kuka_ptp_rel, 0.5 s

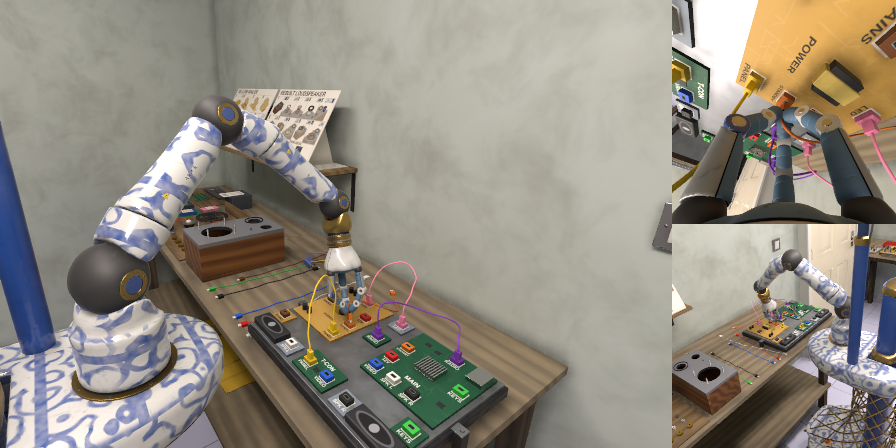R joints -28 42 -29 98 0 49 3, 533 -16 97, -5 -32 -94, 100 3 -6, 1, tips 0 -10 147, 7 3 146, -7 4 146. Torso joints 564. Base. Camera 17 -637 588, 57 75 -33, 80 -60 2

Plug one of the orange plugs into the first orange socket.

PTP_REL {A1 -0.30, A2 -2.77, A3 2.00, A4 4.74, A5 -4.20, A6 -6.19, A7 -7.81}
GRIP(0.0)
SET_middle({middle_x 3.1, middle_y -1.1, middle_z -0.7})
